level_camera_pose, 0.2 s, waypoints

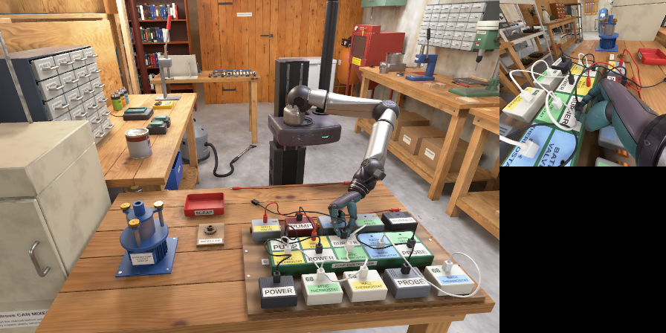R 283 599 725, -3 76 -65, -100 -8 -4, 3, tips 17 36 123, 15 62 126, 7 45 62, -10 43 56, -22 41 51. Base. Camera 670, -1 45 89, 100 1 0
R571650431497576435400492496003t500500500i500500500m500500500r500500500l500500500 B500500500

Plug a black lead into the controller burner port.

R571650431497576435400492496000t502521492i504476490l501500501
